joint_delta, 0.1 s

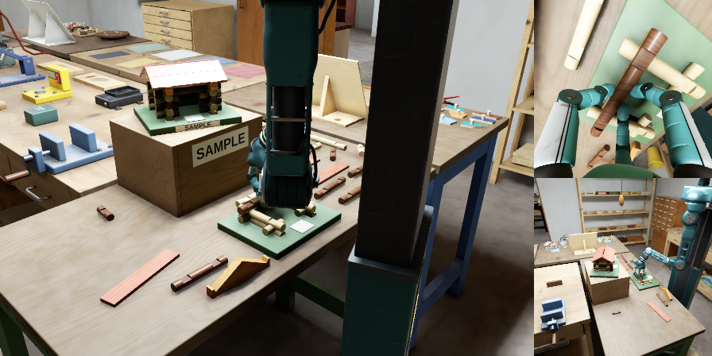R joints 71 -8 113 31 -79 130, 226 -260 58, 0 -1 -100, -94 34 0, 25, tips 0 -23 152, 17 10 152, -18 10 152. Torso joints 824. Base. Camera -189 755 648, 34 -83 -44, -92 -38 1

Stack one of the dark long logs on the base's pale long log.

R508501497504498492485t500505498i499497499m501496499 B500500500
